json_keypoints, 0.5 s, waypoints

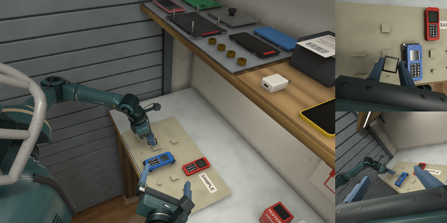R 401 2 278, 46 87 -19, 78 -49 -39, 110. L 467 322 78, 36 -12 -93, -18 -98 6, 36. Base. Camera 252 -339 832, 30 70 -65, 93 -37 2
{"right": {"points": [345.9, -102.3, 300.6, 350.3, 34.0, 303.6, 451.3, -30.1, 252.6]}, "left": {"points": [423.6, 336.5, 189.0, 461.9, 294.5, 79.6, 471.8, 350.0, 76.3]}, "base": [0.0, 0.0, 0.000]}

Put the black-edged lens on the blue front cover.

{"right": {"points": [346.0, -102.4, 300.5, 350.3, 34.0, 303.5, 451.3, -30.1, 252.5]}, "left": {"points": [434.9, 242.2, 169.7, 492.2, 218.5, 63.6, 488.8, 271.9, 63.3]}, "base": [-0.1, 0.1, 0.000]}
